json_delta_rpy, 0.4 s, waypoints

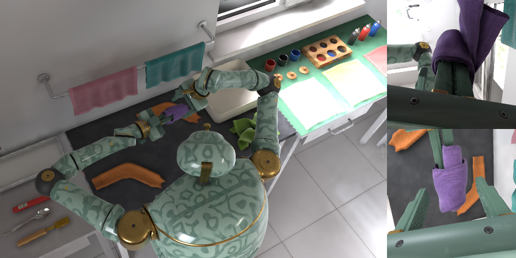R 434 -100 345, 32 33 -89, 92 12 38, 66. L 445 -74 301, 12 -99 -9, 94 9 33, 3. Base. Camera -289 329 1451, 46 -32 -83, -49 -87 6

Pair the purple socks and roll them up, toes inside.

{"right": {"position": {"x": -3.2, "y": 31.5, "z": 6.1}, "rotation": {"roll": 3.3, "pitch": 2.3, "yaw": 1.4}, "grip": 0.50}, "left": {"position": {"x": 0.2, "y": 0.2, "z": 0.0}, "rotation": {"roll": 0.0, "pitch": 0.7, "yaw": 0.1}}, "base": {"forward": 0.0, "left": 0.1, "turn_left": 0.0}}
